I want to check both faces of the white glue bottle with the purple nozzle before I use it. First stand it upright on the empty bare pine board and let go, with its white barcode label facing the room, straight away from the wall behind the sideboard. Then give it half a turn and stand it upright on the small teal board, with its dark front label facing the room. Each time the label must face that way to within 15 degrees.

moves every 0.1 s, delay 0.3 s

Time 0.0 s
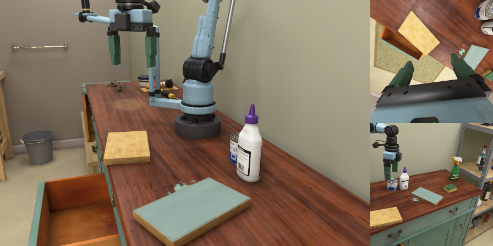C518 R468530461500600500591500458094

hold
R504501498
R510502496
R522504492500501500500
R534506487
R542508482500501500500
R545509481500502500500
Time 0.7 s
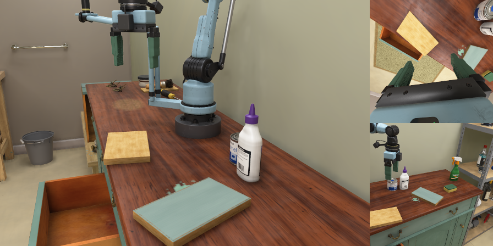C518 R471531459500600500591500458094

R547510481
R548509481500502499500
R547509481
R548509480500502499500
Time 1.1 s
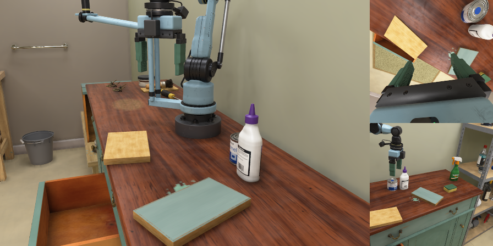C518 R488534452499600500590501456094

R547509481
R547509481500502499500
R546509480
R547509480499502499500
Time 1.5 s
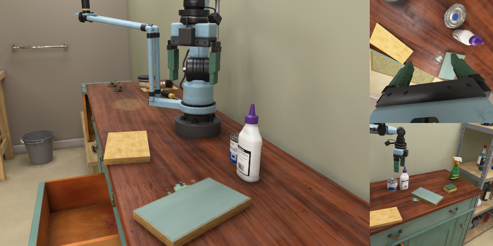C518 R508538444499600500589501454094

R545509481
R540508483500501500500
R530506487500501500500
R520504492
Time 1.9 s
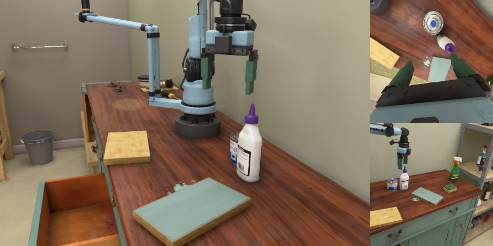C518 R528542436500600500588500452094

R511502495
hold
hold
hold
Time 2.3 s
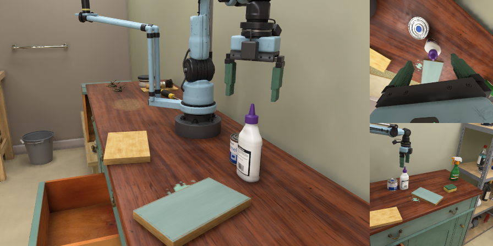C518 R539544432499600500587501451094

hold
R500502500500500500494
R500509500
R499519500
R499529500
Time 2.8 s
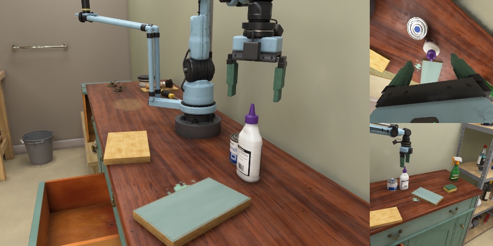C518 R539544431500600500587500451094

R500533500
R500526500500500500494
R500516500
R500508500500500500494
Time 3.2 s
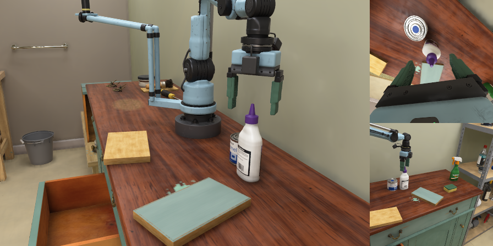C518 R539553431500600500587500451088

hold
R500500500500500500494
hold
R500500500500500500494
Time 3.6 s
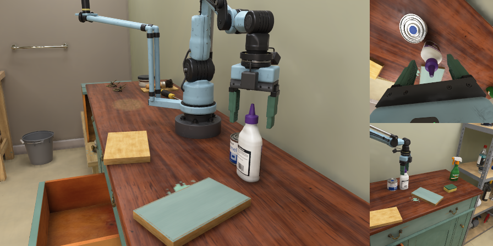C518 R539560431500600500587500451076

hold
R500500500500500500494
hold
R500500500500500500494
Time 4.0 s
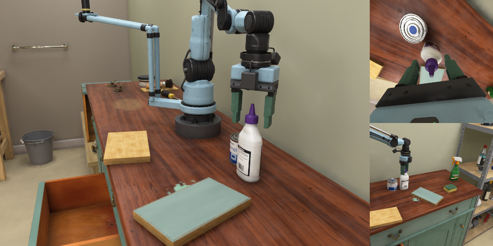C518 R539560431500600500587500451064

hold
R500500500500500500494
hold
R500500500500500500494
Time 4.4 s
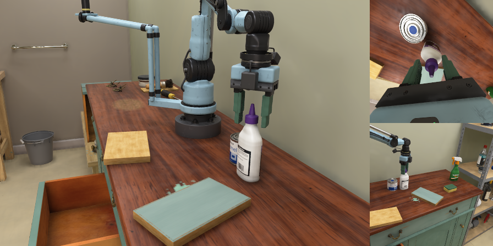C518 R539560431500600500587500451052

hold
R500500500500500500494
hold
R500500500500500500494
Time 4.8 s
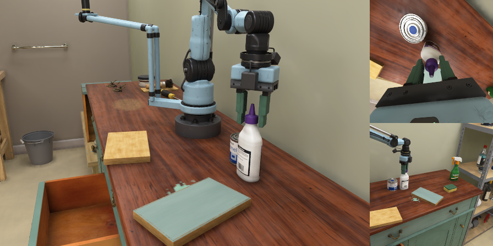C518 R539560431500600500587500451040

hold
R500500500500500500494
hold
hold
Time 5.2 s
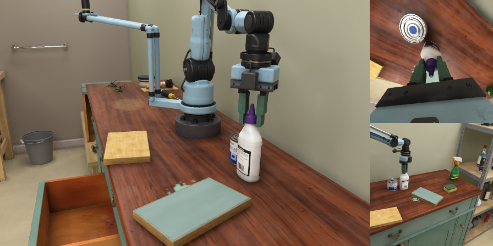C518 R539560431499600500587500451030

R500498500
R500492500
R499485500
R493479501
R488478501
R491486501
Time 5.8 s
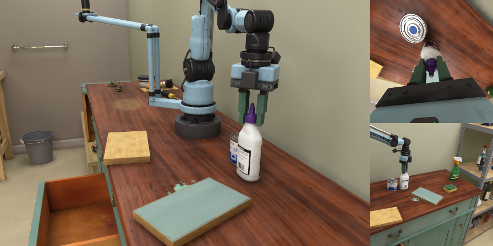C518 R539559431499600500587500451029

R497494500
R500499500
hold
hold
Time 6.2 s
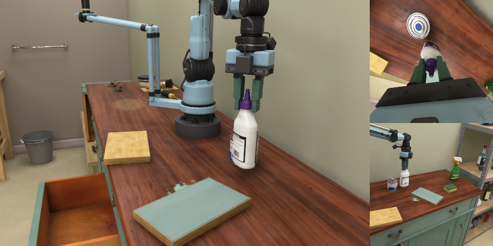C518 R536551432500600500587500451029

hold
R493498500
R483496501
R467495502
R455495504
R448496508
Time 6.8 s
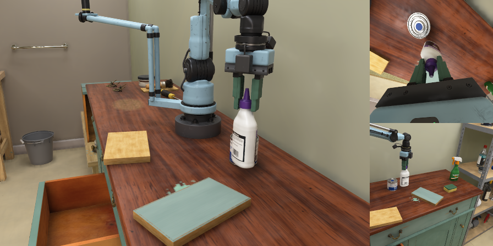C518 R535551432499600500587500451029

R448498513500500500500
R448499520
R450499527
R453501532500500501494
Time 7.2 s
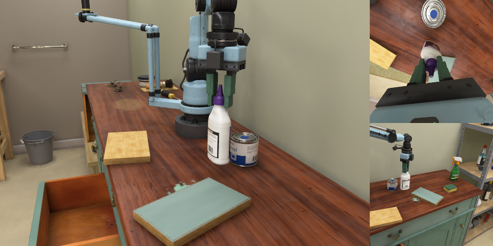C518 R518549433500600500587500451029

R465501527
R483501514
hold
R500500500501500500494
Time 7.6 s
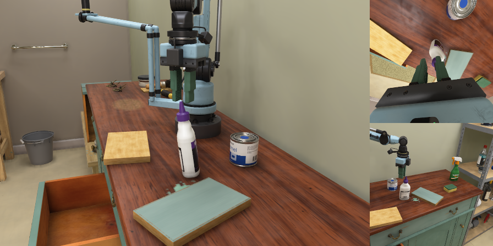C518 R497549444500600499587499451024

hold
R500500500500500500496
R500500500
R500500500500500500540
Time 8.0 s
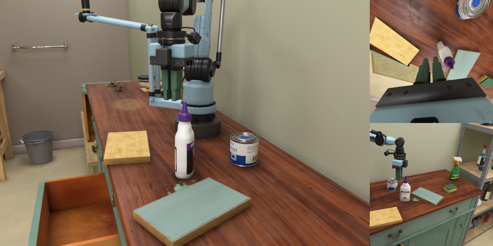C518 R493549447500600500587500451012

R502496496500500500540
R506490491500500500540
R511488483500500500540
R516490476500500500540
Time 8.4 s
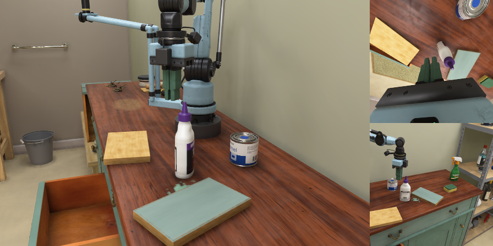C518 R493549447500600500587500451006

R516494476500500500535
R512497481
R507500489
hold
